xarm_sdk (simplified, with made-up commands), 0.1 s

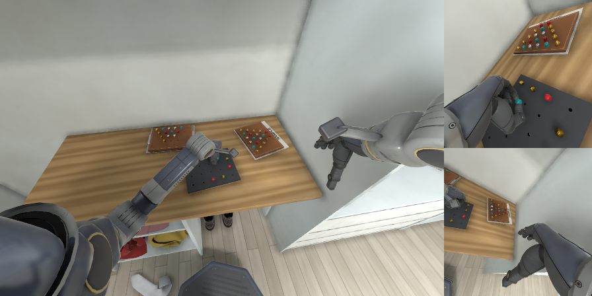R 390 -181 297, 0 0 -100, 100 2 0, 96, tips 15 -12 123, 21 106 124, 4 106 125, -13 107 122, -28 104 102. L 548 128 30, 0 0 -100, -100 4 0, 1, tips 18 -34 105, 18 -58 107, 6 -44 71, -9 -41 63, -21 -39 57. Base. Camera 110 15 619, 65 13 -75, 19 -98 0
right.set_servo_cartesian([389.8, -181.2, 296.9, -179.9, -0.2, 91.0])
right.set_gripper_position(850)
right.move_thumb(14.9, -12.1, 123.1)
right.move_index(21.1, 105.7, 124.2)
right.move_middle(3.9, 106.3, 125.3)
right.move_ring(-12.5, 106.7, 121.6)
right.move_little(-28.2, 104.4, 102.2)
left.set_servo_cartesian([547.8, 127.7, 29.7, -179.9, 0.0, -92.0])
left.set_gripper_position(11)
left.move_thumb(17.8, -34.5, 105.2)
left.move_index(18.5, -57.6, 106.9)
left.move_middle(6.2, -43.8, 71.1)
left.move_ring(-9.5, -40.7, 63.0)
left.move_little(-21.1, -39.5, 56.7)
base.move(0.0, 0.0, 0.0)

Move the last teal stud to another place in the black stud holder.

right.set_servo_cartesian([389.7, -181.2, 297.0, -179.8, -0.2, 91.0])
left.set_servo_cartesian([553.4, 147.2, 53.0, -179.9, -0.3, -90.2])
left.set_gripper_position(0)
left.move_thumb(17.8, -36.8, 103.8)
left.move_index(18.6, -54.1, 105.4)
left.move_middle(6.2, -43.8, 68.1)
left.move_ring(-10.0, -40.7, 60.9)
left.move_little(-20.0, -39.4, 55.2)
base.move(-0.1, 0.0, 0.0)
